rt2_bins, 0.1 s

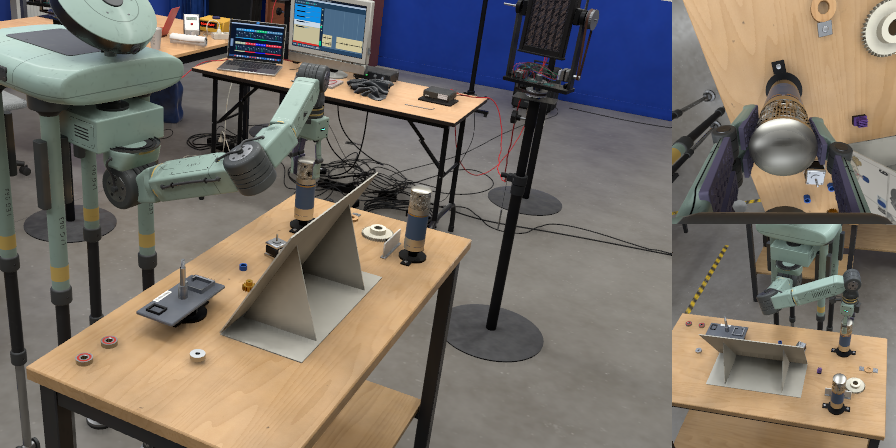R 471 373 1026, 0 0 -100, 100 -2 0, 50. Base. Camera 1653 -1153 1752, -52 74 -41, 79 60 8

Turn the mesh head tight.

0 128 128 128 128 128 89 170 128 128 128
